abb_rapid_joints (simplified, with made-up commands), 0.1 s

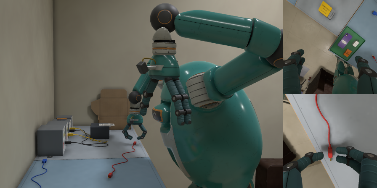R joints 65 128 -97 136 79 -36 47, 197 -476 789, 0 0 -100, 94 -34 0, 27, tips 0 -23 129, 12 21 131, -12 21 130. L joints 97 136 -59 120 -59 100 -46, 265 471 1092, 0 0 -100, 50 -87 0, 126, tips 0 75 145, 12 -74 147, -12 -74 147. Torso joints 427. Base. Camera 447 1248 1224, -16 -98 -10, -99 16 1
T_ROB_R: MoveAbsJ [64.5,128.1,-97.4,136.0,79.5,-36.4,47.1], v10, fine, tool0;
T_ROB_R: g_MoveTo 26.9;
T_ROB_R: Set_thumb [0.0,-22.8,129.5];
T_ROB_R: Set_index [11.5,21.1,130.7];
T_ROB_R: Set_middle [-11.5,21.4,130.3];
T_ROB_L: MoveAbsJ [97.3,135.5,-59.5,119.9,-58.6,99.9,-45.7], v10, fine, tool0;
T_ROB_L: g_MoveTo 126.1;
T_ROB_L: Set_thumb [0.0,75.1,145.5];
T_ROB_L: Set_index [11.5,-74.0,146.6];
T_ROB_L: Set_middle [-11.5,-74.0,146.6];
Set_torso [427.0];
Set_base [0.0,0.0,0.0];

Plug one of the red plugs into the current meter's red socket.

T_ROB_R: MoveAbsJ [63.5,125.1,-98.8,134.8,75.3,-34.6,50.3], v150, fine, tool0;
T_ROB_R: g_MoveTo 27.2;
T_ROB_R: Set_thumb [0.0,-22.8,129.4];
T_ROB_R: Set_index [11.5,21.7,129.9];
T_ROB_R: Set_middle [-11.5,21.5,130.3];
Set_base [0.1,0.0,0.0];
